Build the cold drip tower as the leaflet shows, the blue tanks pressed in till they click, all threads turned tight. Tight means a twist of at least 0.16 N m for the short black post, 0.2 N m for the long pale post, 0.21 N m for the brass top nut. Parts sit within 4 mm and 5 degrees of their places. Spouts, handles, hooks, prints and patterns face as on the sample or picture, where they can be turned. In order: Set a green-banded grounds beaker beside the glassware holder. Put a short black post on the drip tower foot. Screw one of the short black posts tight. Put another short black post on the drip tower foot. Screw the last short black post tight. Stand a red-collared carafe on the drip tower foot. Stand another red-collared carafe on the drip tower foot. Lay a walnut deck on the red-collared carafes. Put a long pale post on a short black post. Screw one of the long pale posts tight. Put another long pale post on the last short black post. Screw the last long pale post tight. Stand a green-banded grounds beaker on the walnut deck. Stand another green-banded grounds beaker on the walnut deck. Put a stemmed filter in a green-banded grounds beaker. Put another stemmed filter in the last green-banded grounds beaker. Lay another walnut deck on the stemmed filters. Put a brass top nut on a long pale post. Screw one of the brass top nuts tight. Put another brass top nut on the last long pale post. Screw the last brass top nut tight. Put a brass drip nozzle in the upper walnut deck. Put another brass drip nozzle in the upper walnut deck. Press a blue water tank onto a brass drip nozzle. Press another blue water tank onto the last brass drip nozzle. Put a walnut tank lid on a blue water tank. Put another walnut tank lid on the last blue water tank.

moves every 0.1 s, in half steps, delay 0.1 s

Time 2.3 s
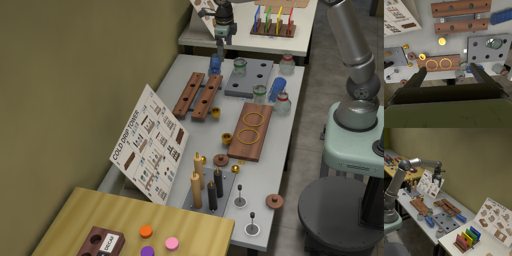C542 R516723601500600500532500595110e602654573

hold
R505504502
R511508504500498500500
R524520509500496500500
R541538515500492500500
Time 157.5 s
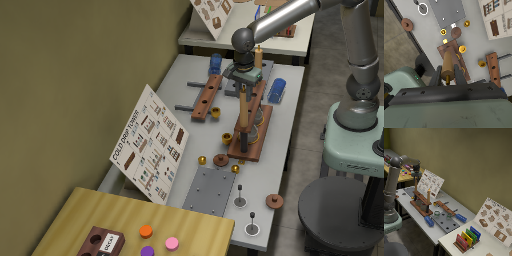C542 R528733541501600500434500575029e612649561

R497500499501604502500
R497500499501604502500
R497500499500604500500
R496500500500604500500
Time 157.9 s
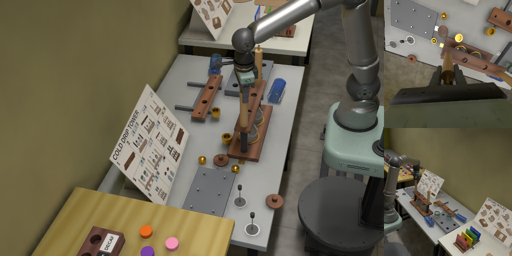C542 R528733541500600500508500600029e613649559

R498500501500604500500
R498500501500606500500
R498500501500606500500
R498500501500604500500
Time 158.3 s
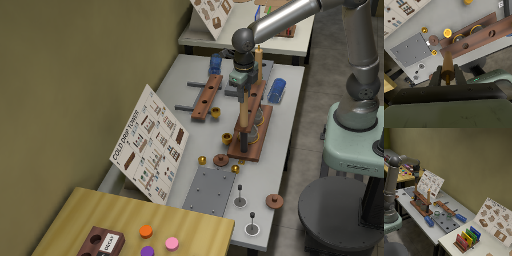C542 R528733540500600500577500563029e613649558

R498500501500604500500
R498500501500604500500
R498500501500604500500
R498500501500606500500
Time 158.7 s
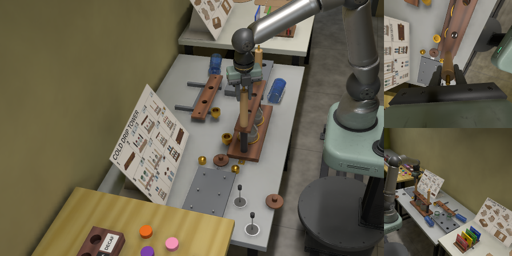C542 R528733540500600500599500489029e613649557

R499500503500606500500
R499500503500604500500
R500500500500604500500
R500500500500598500500
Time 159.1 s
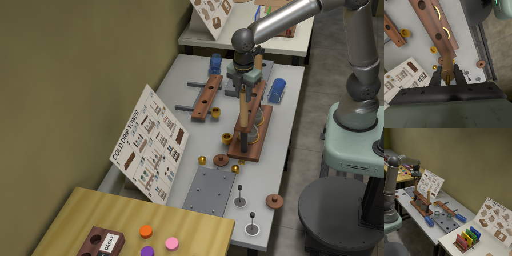C542 R528733540500600500561500421029e613649556

R500500500500560500500
R500500500500520500500
hold
hold
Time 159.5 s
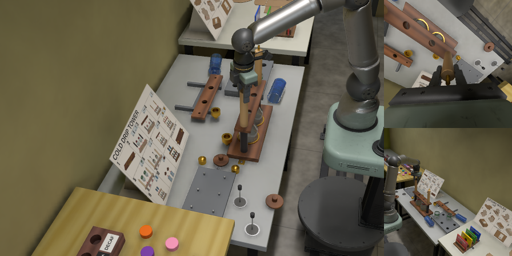C542 R528733541500600500538500407029e613649556

R500500500500500500511
hold
hold
hold
R500500500500476500500
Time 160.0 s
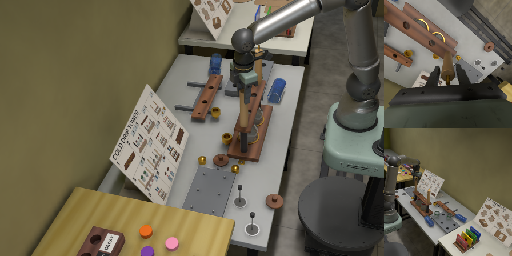C542 R528733541500600500538500407040e613649556

R500500500500434500500
R500500500500404500500
R500500500500396500500
R500500500500396500500
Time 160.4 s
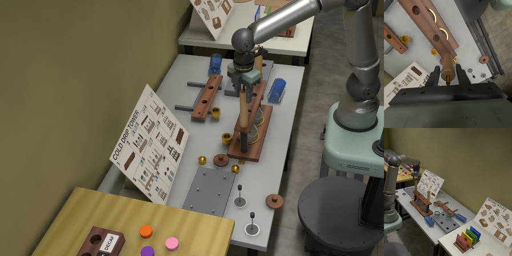C542 R528733540500600500580500440040e613649556

R501500502500396500500
R500500500500396500500
R500500500500396500500
R500500500500396500500e497502512
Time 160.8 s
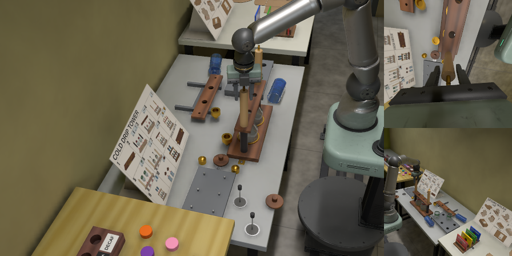C542 R528733541500600500599500515040e613649557

R500500500500396500500
R500500500500396500500
R501500497500394500500
R500500500502396499500
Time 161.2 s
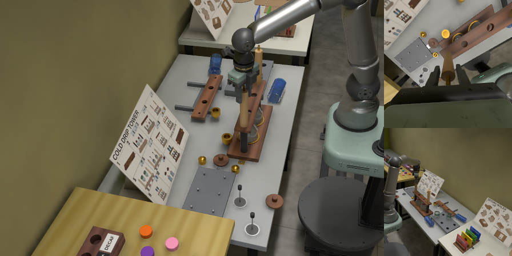C542 R528733540500600500558500581040e613649559

R500502500502396499500
R500500500500396500500
R501500502500396500500
R500500500500396500500
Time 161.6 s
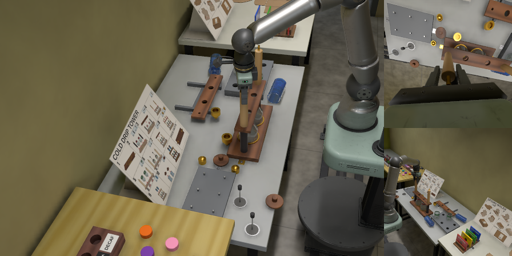C542 R528733540500600500482500598040e613649560

R500500500500396500500
R498500501500396500500
R500500500500396500500
R500500500500396500500
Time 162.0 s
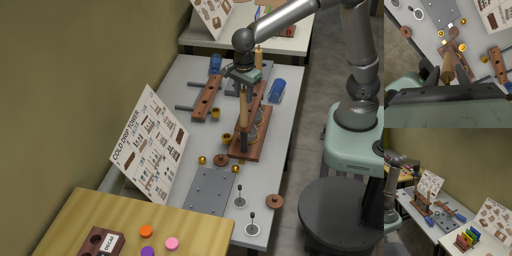C542 R528733541500600500417500556040e612650562

R500500500500394500500
R500500500500396500500
R500500500500396500500
R500500500501396502500
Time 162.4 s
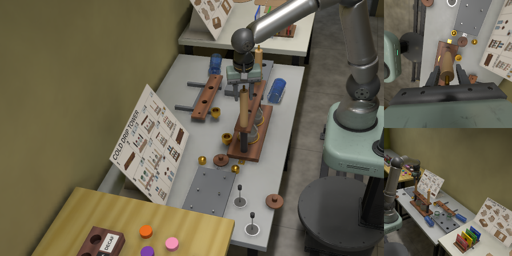C542 R528733541500600500402500479040e612650563

R500500500501396502500
R502500499500396500500
R500500500500396500500
R498500501500396500500
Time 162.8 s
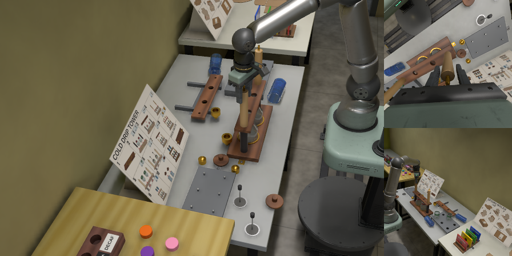C542 R528733540500600500447500415040e612650565

R500500500500394500500
R500500500500420500500
R500500500500462500500e498502510
R500500500
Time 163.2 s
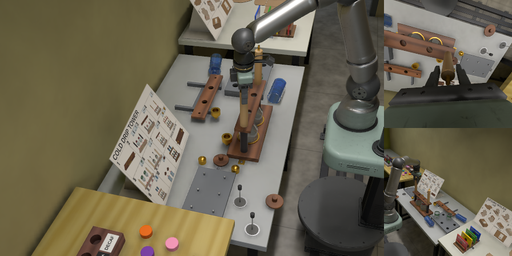C542 R528733540500600500510500400040e611650567

hold
R502500499500502500460
R500500500
hold
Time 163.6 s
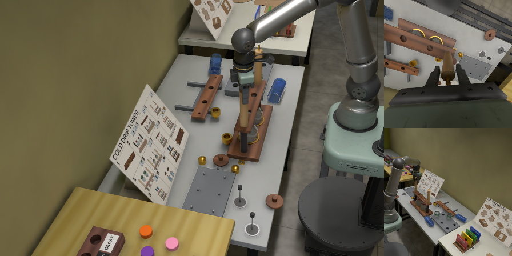C542 R528733541500600500511500401028e611650567

hold
R500500500500524500500
R500500500500566500500
R500500500500594500500
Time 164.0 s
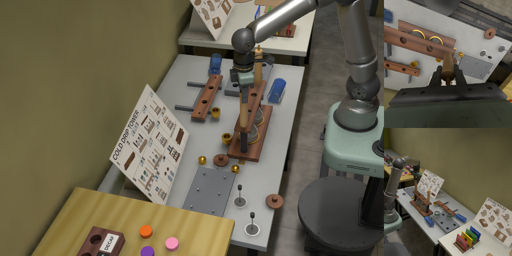C542 R528733541500600500496500400028e611650566

R500500500500602500500
R500500500500604500500
R500500500500606500500
R499500498500604500500
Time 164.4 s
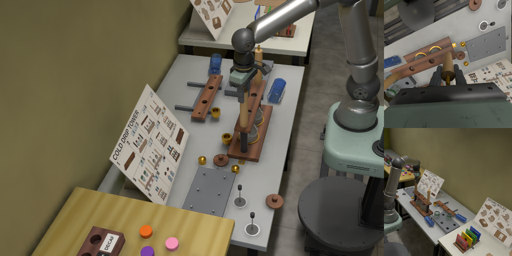C542 R528733541500600500427500432028e612650564

R499500498500604500500
R500500500500606500500
R500500500500604500500
R499500498500604500500
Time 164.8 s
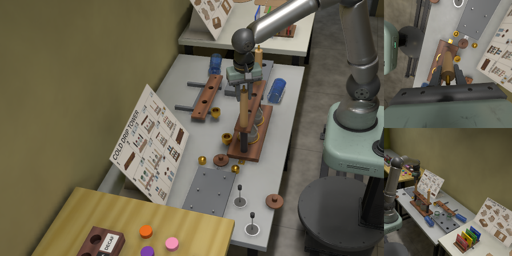C542 R528733541500600500400500505028e612650562

R497500499500604500500
R497500499500604500500
R497500499500604500500
R498500501500606500500
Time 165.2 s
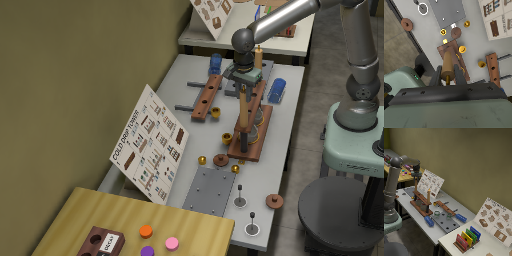C542 R528733541500600500434500575028e612650561

R498500501500606500500
R497500499500604500500
R497500499500604500500
R498500501500604500500
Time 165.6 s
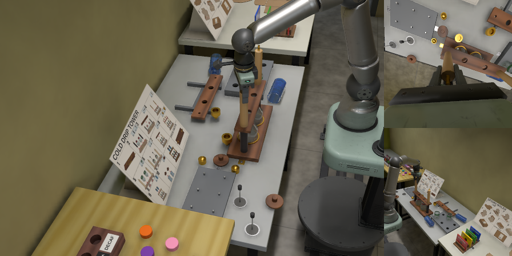C542 R528733541500600500508500600028e613650559

R498500501500604500500
R498500501500604500500
R498500501500606500500
R498500501500606500500
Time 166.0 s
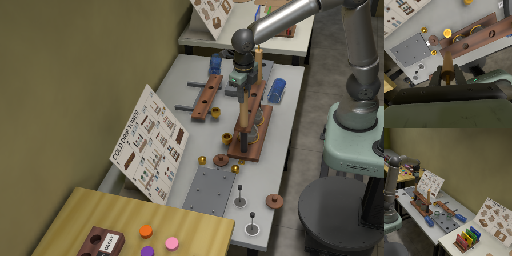C542 R528733540500600500577500564028e613649558

R498500501500604500500
R498500501500604500500
R498500501500604500500
R498500501500604500500
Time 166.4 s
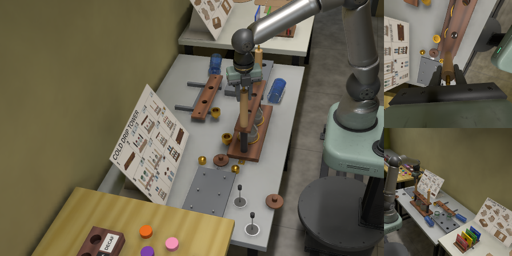C542 R528733540500600500599500489028e613649557

R498500501500604500500
R500500500500604500500
R500500500500606500500
R500500500500582500500
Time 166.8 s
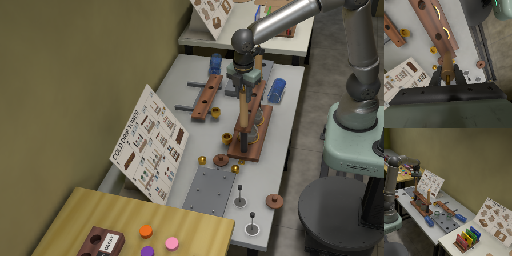C542 R528734541500600500561500421028e613649556

R500500500500538500500
hold
hold
R500500500500500500511
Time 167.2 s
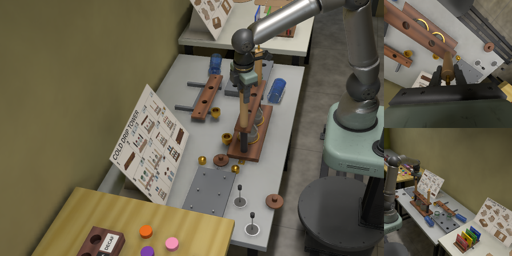C542 R528734541500600500538500407028e613649556

hold
hold
hold
R500500500500492500500
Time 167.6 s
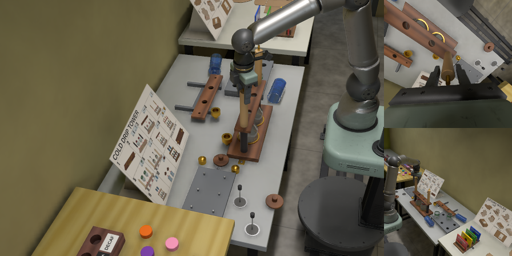C542 R528734541500600500538500407039e613649556

R500500500500456500500
R500500500500416500500
R500500500500398500500
R500500500500396500500
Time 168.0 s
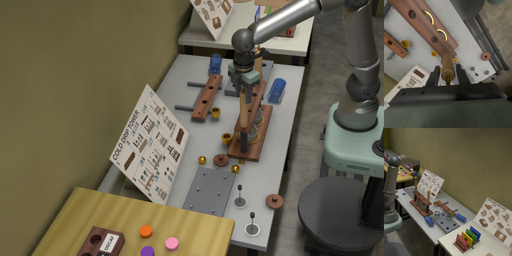C542 R528733540500600500573500432039e613649556

R500500500500396500500
R500500500500396500500
R500500500500396500500
R500500500500394500500
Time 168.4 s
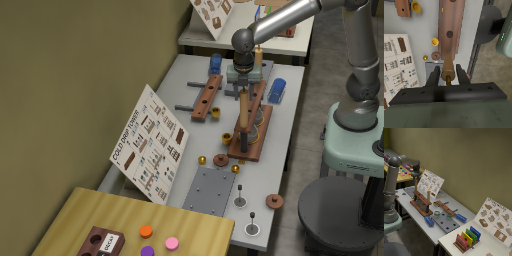C542 R528733541500600500600500505039e613649557

R500500500500394500500
R500500500500396500500
R500500500500396500500
R500502500500396500500
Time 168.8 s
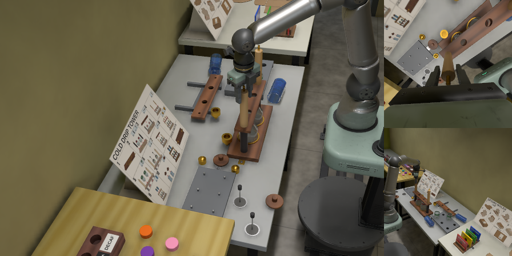C542 R528733540500600500566500575039e613649558

R500502500500396500500e497500512
R500500500500396500500
R499500503500396500500
R499500498500396500500
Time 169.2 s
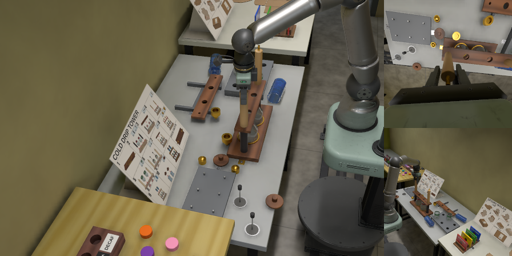C542 R528734541500600500492500600039e612649560

R500500500500396500500
R500498500500396500500
R500500500501396502500
R500500500501396502500
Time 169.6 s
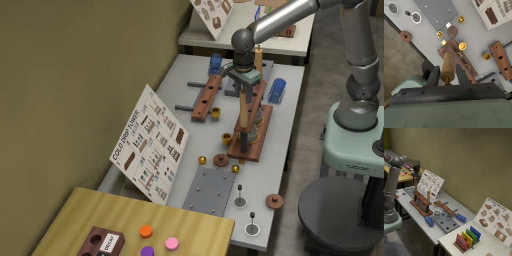C542 R528733541500600500423500564039e612650562

R502500499502396499500
R500500500502396499500
R500500500500396500500
R500500500500396500500
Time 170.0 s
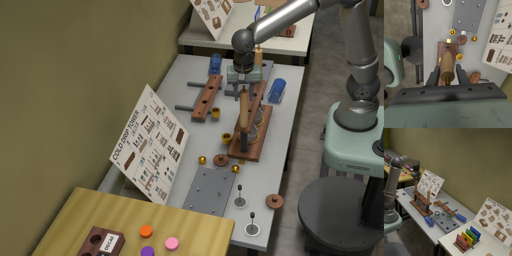C542 R528734540500600500401500489039e612650563

R500500500500396500500
R500500500500396500500
R500500500500396500500
R500500500500394500500
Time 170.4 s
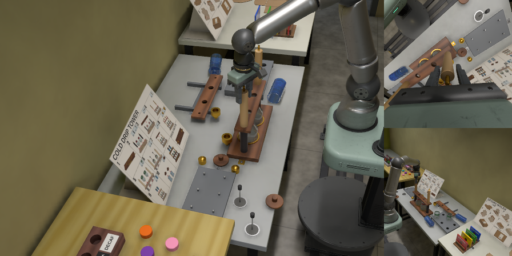C542 R528734540500600500439500421039e612650564

R500500500500396500500
R500500500500404500500
R500500500500440500500
R500500500500480500500
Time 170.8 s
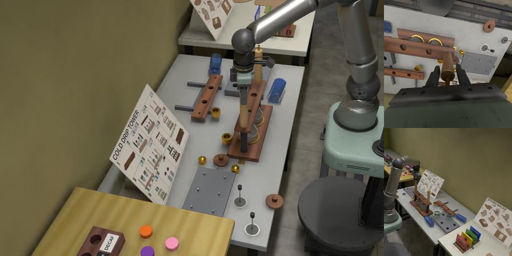C542 R528734540500600500507500400039e611650566

R500500500
R500500500500500500460
hold
hold
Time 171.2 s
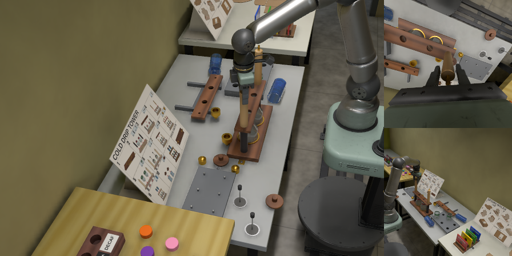C542 R528734541500600500511500401028e611650566

hold
R500500500500508500500
R500500500500542500500
R500500500500578500500
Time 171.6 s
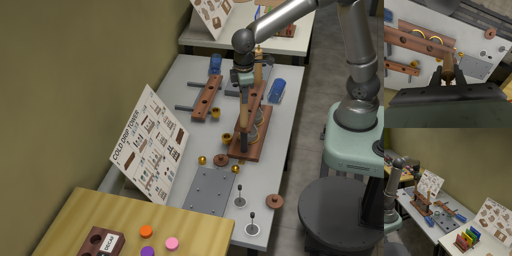C542 R528734541500600500497500400028e611650566

R500500500500596500500
R500500500500598500500
R500500500500598500500
R500500500500602500500
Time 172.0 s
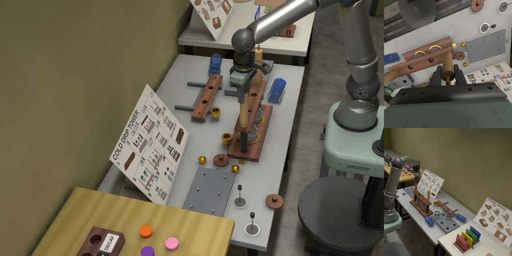C542 R528734541500600500432500427028e612650564

R499500498500604500500
R499500498500604500500
R499500498500604500500
R499500498500602500500
